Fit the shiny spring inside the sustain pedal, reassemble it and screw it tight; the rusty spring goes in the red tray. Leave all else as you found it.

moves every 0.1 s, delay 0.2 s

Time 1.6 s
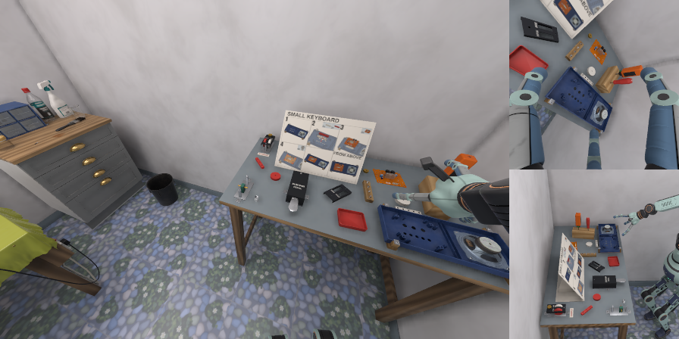C542 R618584319544564564589459480142t500418647i571541647m429541647e537509221

hold
B501499500
B503495500
B506489500
B509483500
B511479499
B514475499
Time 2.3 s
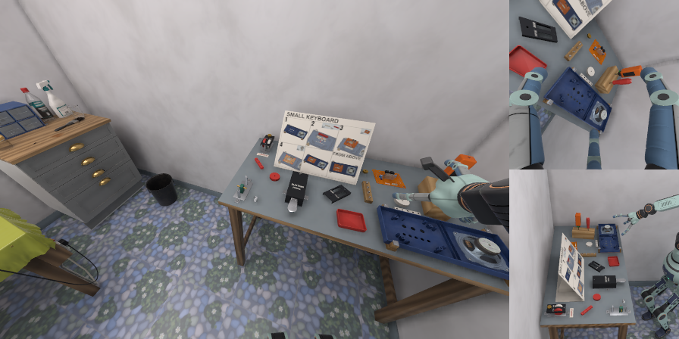C542 R618584319544563564589459480142t500418647i571541647m429541647e537509221

B516471499
B517468499
B518466499
B519465500
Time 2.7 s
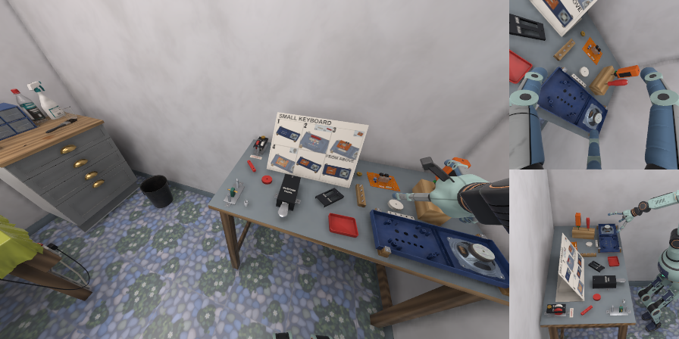C542 R618584319544563564589459480142t500418647i571541647m429541647e537509221

B520465500
B519465499
B518466499
B518468499
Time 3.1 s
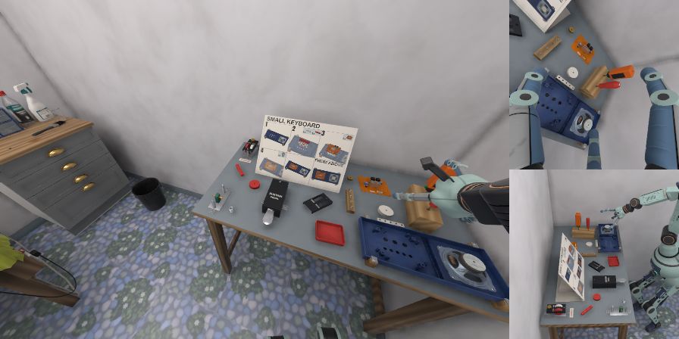C542 R618584319544564564589459480142t500418647i571541647m429541647e536509221

B517470499
B514474499
B512478500
B510482500
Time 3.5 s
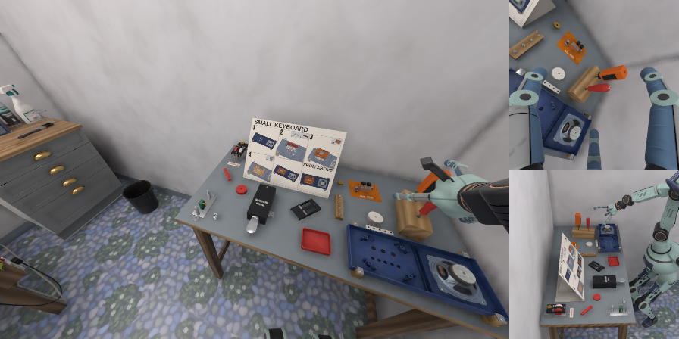C542 R618584319544564564589459480142t500418647i571541647m429541647e536509221

B507487500
B504492500
hold
hold
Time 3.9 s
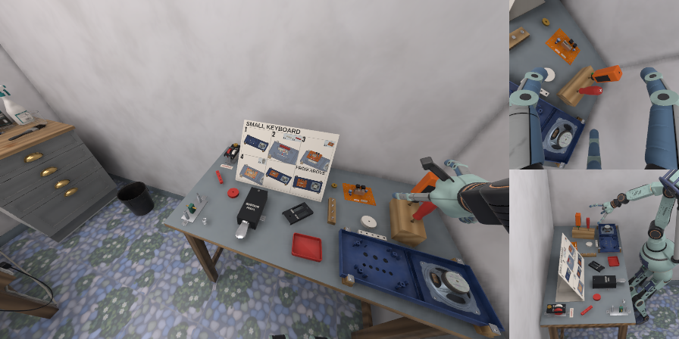C542 R618584319544564564589459480142t500418647i571541647m429541647e536509221

hold
hold
hold
hold
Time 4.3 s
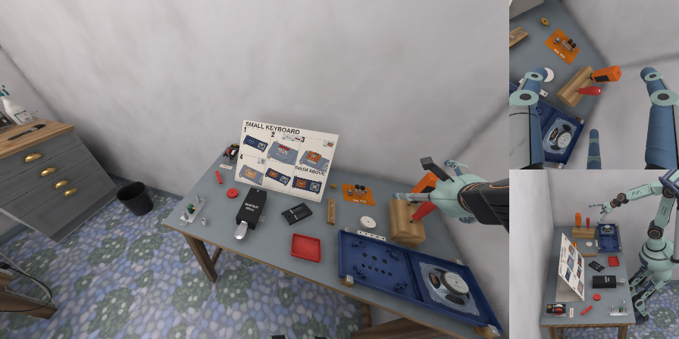C542 R618584319544563564589459480142t500418647i571541647m429541647e537509221

R503499502500499502500t500501500i499500500m501500500
R519492513499495510500t500512500i490494500m510494500
R536486524499491519500
R543488530499489521500t500510499i491495499m509495499
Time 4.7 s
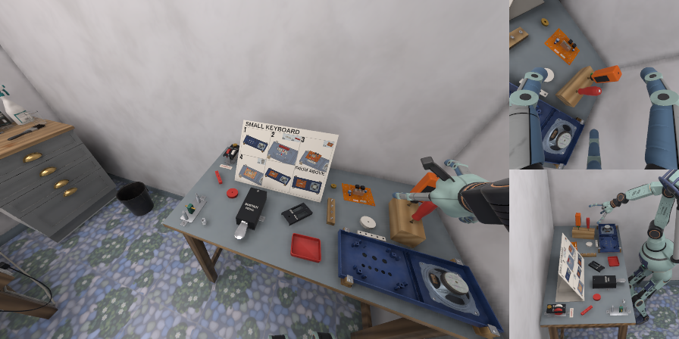C542 R619584320543564564590460480142t500418647i571541647m429541647e537509222

R544494530500489520500t500500501i498499501m502499501
R542507528500490519500t500508502i487492502m513492502
R540519527500491518500t500499500i498499500m502499500
R533528523500492515500t500501499
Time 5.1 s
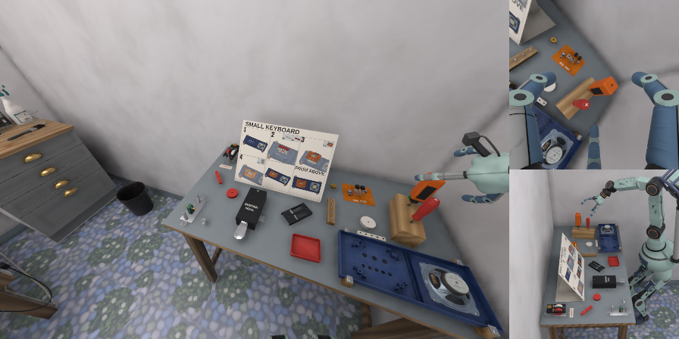C542 R635580331512573567599489495123t500430647i560535647m440535647e557510243

R525533517500493512500t500500499i500500499m500500499
R519537514500495511500t500512501i485492500m515492500
R516538512500496510500t500501499i502501499m498501499
R510525507501497506500
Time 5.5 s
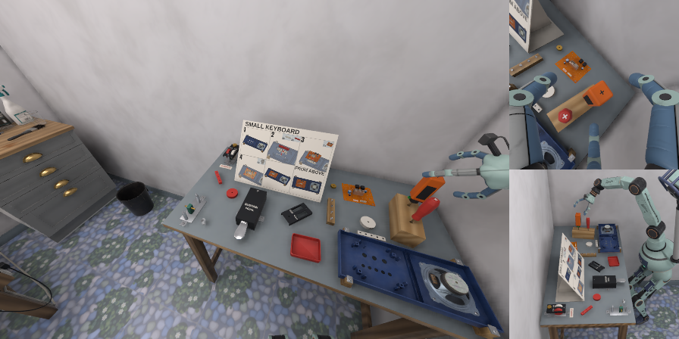C542 R649590341486574566599512507116t500432647i556532647m444532647e584521258

R503509502t500494499
hold
hold
hold
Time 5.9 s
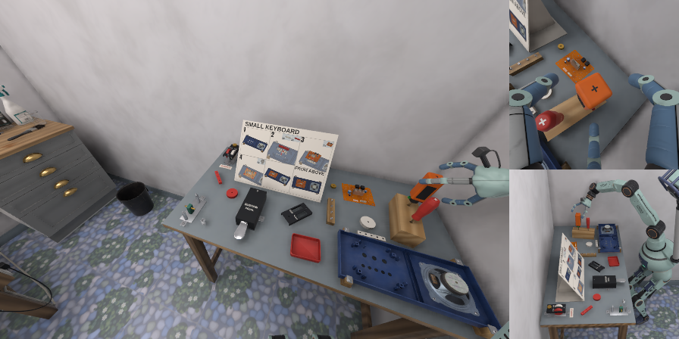C542 R653601344476572565597522512115t500434647i556533647m444533647e596530263

hold
hold
R501512507
R503524514
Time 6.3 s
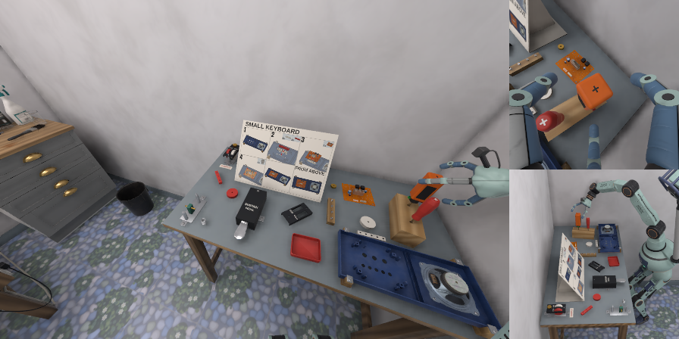C542 R653601344476572566597522512118t500433647i558533646m442533646e596529263

R503529516
R502527514
R497516511
R492506508
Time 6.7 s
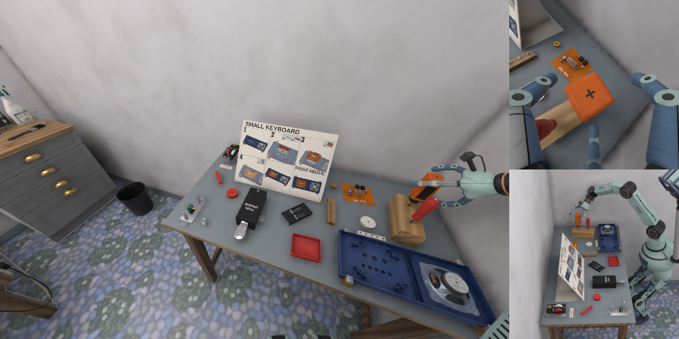C542 R654610349476572565597522512118t500433647i558533646m442533646e599534266

R490501505
R490500505
R493500504
Rm501497501
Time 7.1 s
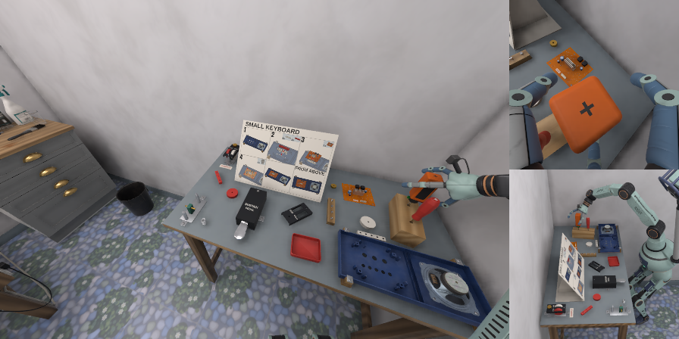C542 R652614353476572566597522511119t500433647i558533646m442535646e599535269

hold
hold
hold
R503496500488507499500t500506500i494497500
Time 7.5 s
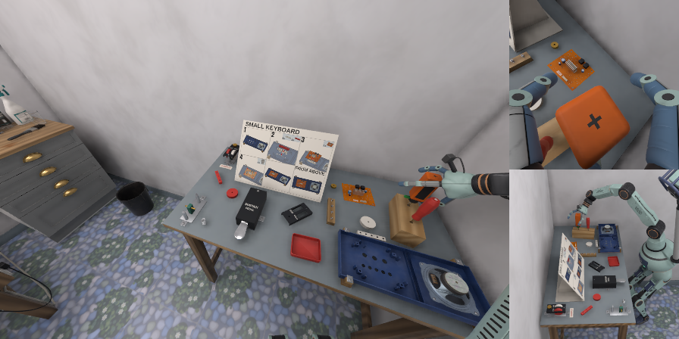C542 R650614354476572566597521512119t500433647i558533646m441534646e598534269

R505493501477514498500t500512500i489494500
R503496500474517497500i489494500m500501500
R502502497474518496500t500507500i495497500m500501500
R502507495474517496500t500504500i496498500
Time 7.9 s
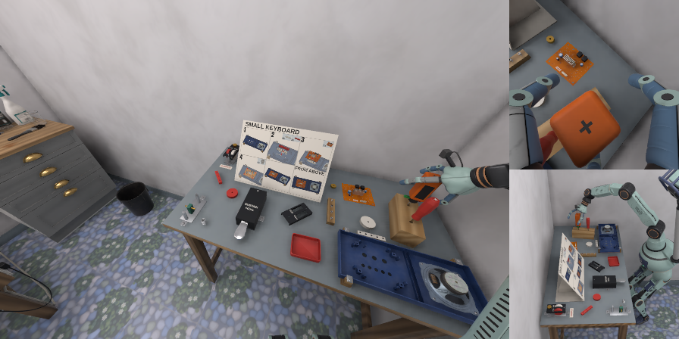C542 R651613353483582554598521498111t500438647i553531646m442533647e595534270

R501510493474517496500t500504500i493496500
R499512492475517497500t500505500i489494500
R497511493478515497500t500506500i489494500
R498507495486509498500t500506500i490494500
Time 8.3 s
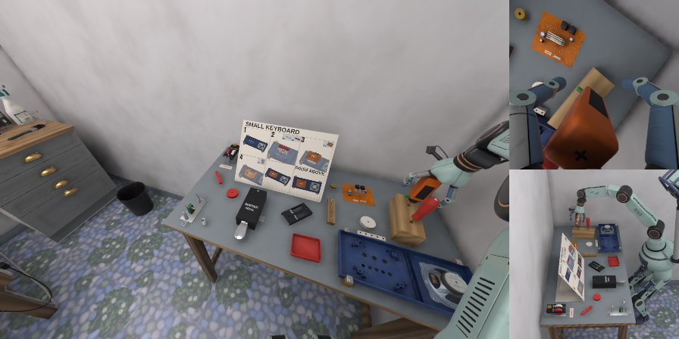C542 R652616350498598520594509466100t500446647i545527646m442534647e593538277

Ri490494500
Rt500508500i490494500
R500499500500500500500t500511500i496497500
Rt500512500i496497500
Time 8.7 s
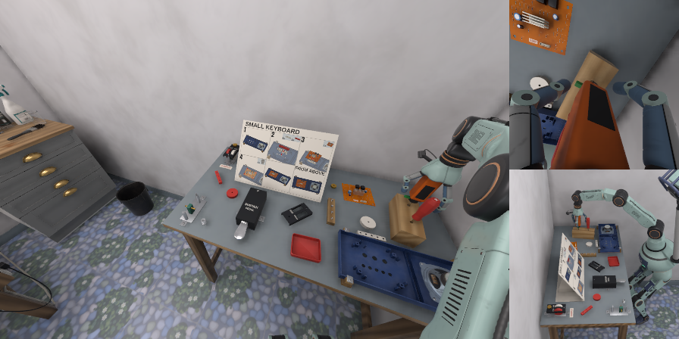C542 R652619347502600499588497453086t500453647i533519646m442534647e594544283

Rt500512500i497498500
Rt500505499i491495498m510494501
Rt500504500i498499500m504497500
Rt500499500i501500500m509494500
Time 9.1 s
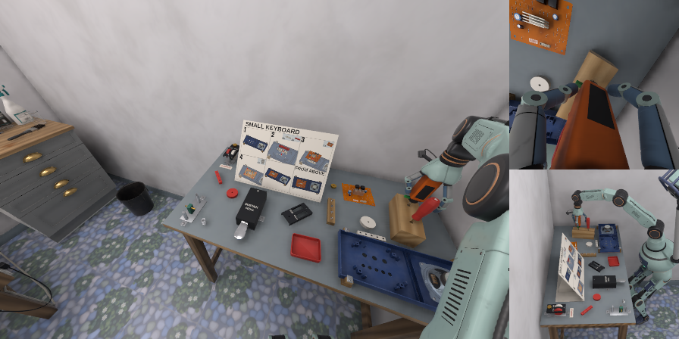C542 R652618347502600499588497453072t500466647i527515646m442534647e594544283

R498501500500500501500m509495499
Rm509495500
R499500500499500501500m510494500
Rm510494500
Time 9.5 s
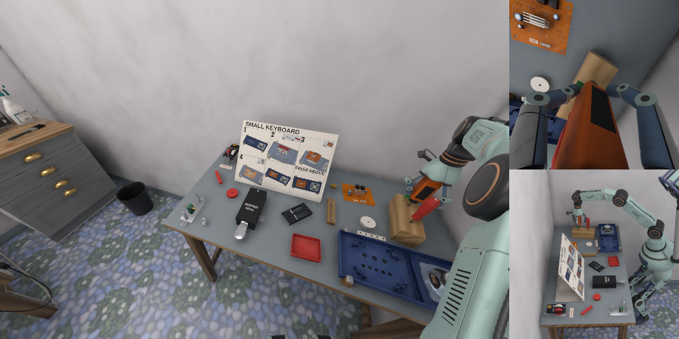C542 R652619347502600499588498453063t500467647i526515646m451528647e594544283

Rm510494500
Rm510494500
Rm511494500
Rt500505499i495497499m505497499
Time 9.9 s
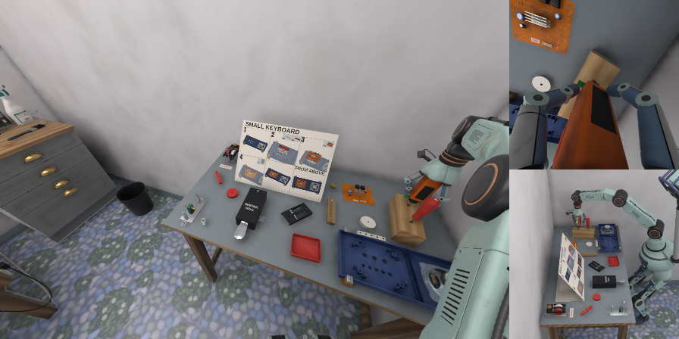C542 R651619347501600498588498453055t500467647i526515646m463521647e594544283

Rt500516495i482490493m515492494
Rt500524490i472484485m524486488
Rt500523490i472484484m526485487
Rt500519492i475486487m523487489
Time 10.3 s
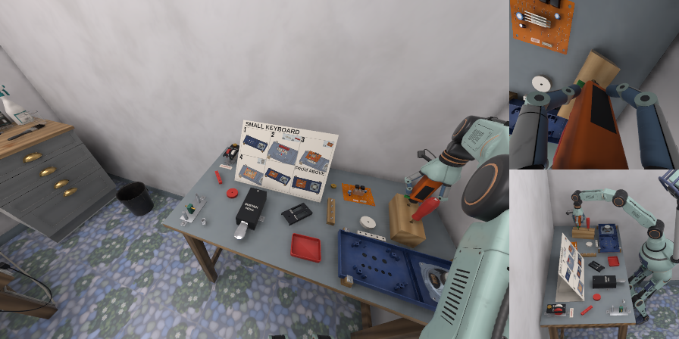C542 R651619347501600498588498453045t500470646i524514646m471517646e594544283

Rt500517493i478487488m521488491
Rt500516494i479488490m519489492
Rt500515494i480489490m518490492
Rt500515495i481489491m518490493
hold
Rt500514495
Ri482490492m518491493
